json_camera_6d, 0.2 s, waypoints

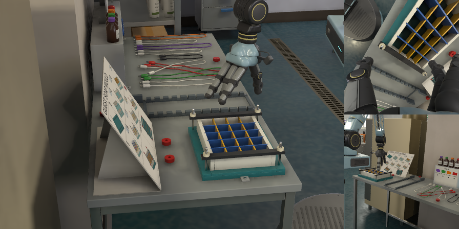R 227 -70 1718, -6 92 39, -75 22 -63, 151, tips 0 -89 177, 30 125 157, 0 85 179, -30 122 160. Base. Camera 1736, -2 -90 -44
{"arm": {"position": [0.227, -0.070, 1.718], "rotation": [0.662, 0.325, -0.675, -0.747, 0.216, -0.628], "gripper": 0.151, "thumb": [0.000, -0.089, 0.177], "index": [0.030, 0.125, 0.157], "middle": [0.000, 0.085, 0.179], "ring": [-0.030, 0.122, 0.160]}, "base": [0.000, 0.000, 0.000]}

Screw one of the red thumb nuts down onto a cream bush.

{"arm": {"position": [0.199, -0.060, 1.700], "rotation": [0.771, 0.271, -0.577, -0.636, 0.270, -0.723], "gripper": 0.133, "thumb": [0.000, -0.079, 0.176], "index": [0.030, 0.124, 0.157], "middle": [0.000, 0.074, 0.178], "ring": [-0.030, 0.125, 0.156]}, "base": [0.000, 0.000, 0.000]}
